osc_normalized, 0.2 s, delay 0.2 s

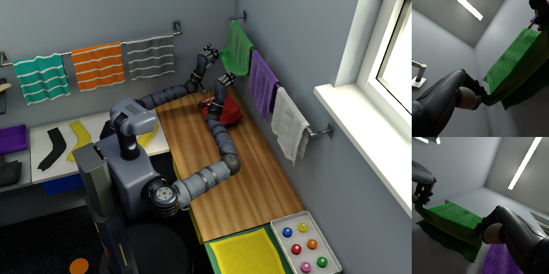R 668 141 1164, 96 12 26, -28 23 93, 0, tips 15 43 125, 22 52 126, 4 50 125, -12 47 121, -28 49 109. L 727 330 1161, 96 -1 27, 27 0 -96, 0, tips 16 -40 124, 22 -50 126, 5 -47 125, -12 -46 122, -28 -88 110. Base. Camera -321 -1085 2397, 39 57 -73, 82 -57 -1

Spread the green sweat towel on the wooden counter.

[-0.102, 0.033, 0.160, 0.038, 0.119, 0.062, 1.00, 0.000, 0.000, 0.000, 0.000, 0.000, 0.000, 0.000, 0.000, 0.000, 0.000, 0.000, 0.000, 0.000, 0.000, 0.000, -0.103, 0.040, 0.165, 0.000, 0.108, 0.000, 1.00, 0.000, 0.000, 0.000, 0.000, 0.000, 0.000, 0.000, 0.000, 0.000, 0.000, 0.000, 0.000, 0.000, 0.000, 0.000, 0.000, 0.000, 0.000]
